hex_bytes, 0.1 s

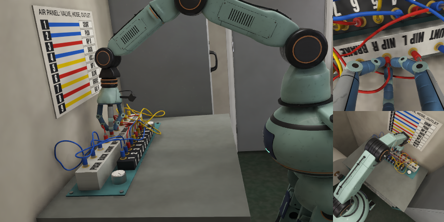R -240 325 1046, -10 99 -9, -73 -13 -67, 12, tips 0 -15 146, 12 7 145, -11 6 145. Base. Camera 1271, -3 26 96, 99 11 0

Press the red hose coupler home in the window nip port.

8017FC813800800800E1D800800800800800800800800800800800800
